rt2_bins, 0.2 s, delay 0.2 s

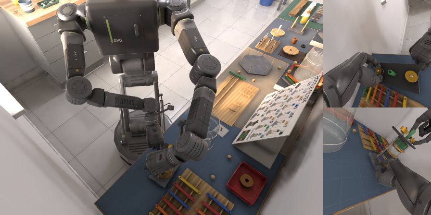R 437 107 10, 20 3 -98, 97 14 20, 0, tips 32 78 95, 29 110 121, 6 40 64, -10 37 59, -22 37 54. L 590 92 167, 0 0 -100, 6 100 0, 17, tips 15 -31 124, 24 -66 125, 6 -61 125, -10 -41 57, -22 -42 51. Base. Camera 865 93 893, -61 4 -79, 9 100 -2

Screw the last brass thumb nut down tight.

0 128 128 128 128 128 128 255 128 128 128 128 128 128 128 128 128 128 128 128 128 128 128 128 129 128 128 128 128 248 128 128 128 128 128 128 128 128 128 128 128 128 128 128 128 128 128 128
